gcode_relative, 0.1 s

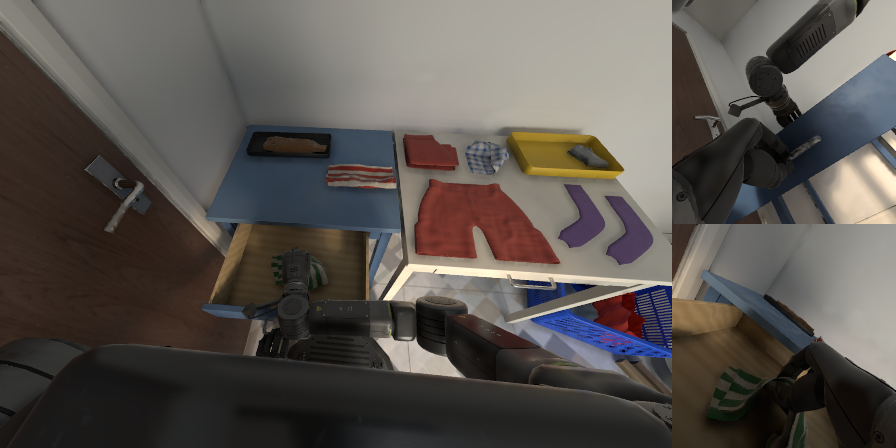R 342 162 734, 45 12 -89, 87 17 46, 0, tips 17 46 121, 19 60 126, 5 56 125, -13 51 122, -27 53 110. L 150 152 690, 89 1 -45, -45 0 -89, 0, tips 15 -41 124, 20 -52 125, 4 -51 125, -13 -52 122, -28 -54 109. Base. Head 5 55. Camera 80 8 1374, 54 5 -84, 9 -100 0

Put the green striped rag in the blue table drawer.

T1 G91 G1 X-2.2 Y4.6 Z-1.3 A0.0 B0.5 C0.5 S0.0
